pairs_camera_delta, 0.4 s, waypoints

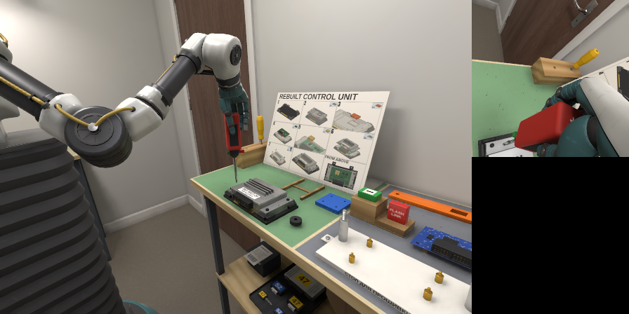R -13 -85 682, 12 95 30, 8 -31 95, 35, tips 10 22 124, 24 70 126, 5 74 126, -12 60 120, -28 65 109. Base. Camera 356, -9 -94 -32

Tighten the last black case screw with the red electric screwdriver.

position x=+35 y=-13 z=+21 rotation rx=+1.3 ry=+15.7 rz=+5.3 grip=-15 thumb thumb_x=+10 thumb_y=+51 thumb_z=-25 index index_x=-4 index_y=-33 index_z=-14 middle middle_x=+0 middle_y=-24 middle_z=-9 ring ring_x=+0 ring_y=-1 ring_z=+0 little little_x=+0 little_y=+0 little_z=+0 | base forward=+0 left=+0 turn_left=+0.0
